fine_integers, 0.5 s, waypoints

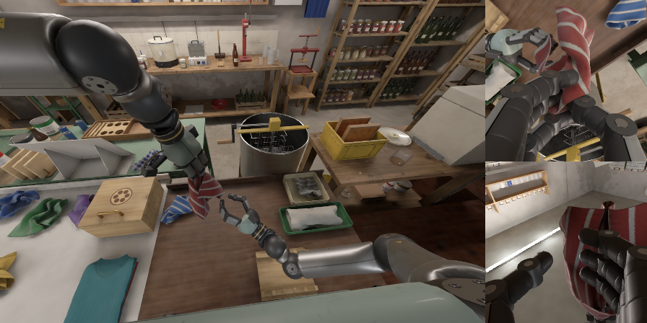R 459 15 215, 70 67 23, -69 72 -1, 27, tips 0 -23 145, 23 22 147, 0 21 147, -23 21 147. L 447 90 425, 14 -14 -98, 71 70 0, 0, tips 0 5 145, 23 3 144, 0 -10 149, -23 6 144. Base. Camera 134 -9 778, 68 -8 -73, -11 -99 0
45853,1528,21487,-5135,12631,6394,2662,0,-2286,14452,2303,2153,14676,0,2147,14676,-2303,2111,14708,44677,8969,42507,11339,27241,-1133,0,0,470,14470,2303,262,14440,0,-972,14927,-2303,550,14380,0,0,0

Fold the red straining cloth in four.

47476,3126,22023,-5140,12647,6391,2585,0,-2300,14445,2303,2102,14741,0,2096,14741,-2303,2097,14713,44664,8969,42518,11336,27241,-1134,3,0,-533,13964,2303,261,14409,0,357,14399,-2303,492,14383,21,-7,-2
